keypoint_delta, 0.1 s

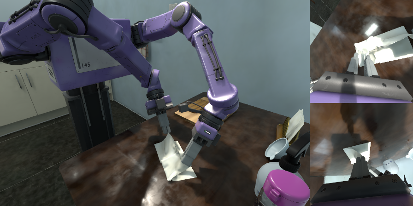R 38 356 478, 28 79 -55, 95 -13 29, 2. L 93 368 349, -48 83 -28, 18 41 89, 21. Base. Camera 419, -1 45 89, 100 1 0

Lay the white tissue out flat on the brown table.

R500500500505500501496501498 L520516488472484513469487523 B500500500
